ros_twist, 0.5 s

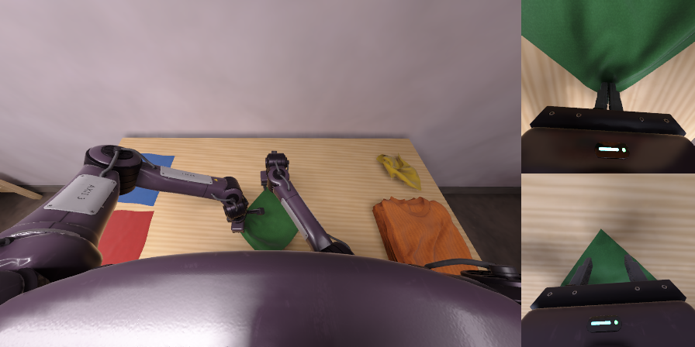R 492 -55 877, 3 0 -100, 8 -100 0, 60. L 339 86 823, 0 0 -100, -100 0 0, 3. Base. Head 0 58. Camera 126 1 1594, 53 0 -85, 0 -100 0

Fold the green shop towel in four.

right_twist: {linear: {x: 0.000, y: 0.001, z: 0.000}, angular: {x: 0.00, y: 0.00, z: 0.00}}
right_gripper: {position: 0.060}
left_twist: {linear: {x: -0.004, y: -0.014, z: 0.001}, angular: {x: 0.00, y: 0.00, z: 0.00}}
left_gripper: {position: 0.006}
cmd_vel: {linear: {x: 0.005, y: 0.016}, angular: {z: 0.000}}
head: {pan: 0.00, tilt: 0.00}
